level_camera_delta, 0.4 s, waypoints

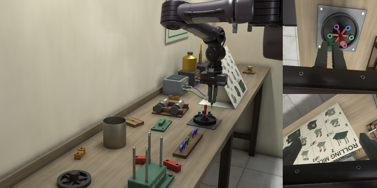R 499 155 1650, 0 100 0, -79 0 -62, 110. L 318 439 1401, 0 100 0, -90 0 44, 8. Base. Camera 554, 0 28 96, 100 -1 0

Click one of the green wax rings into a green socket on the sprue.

R500500501500500500500 L499523501500499500492 B500500500
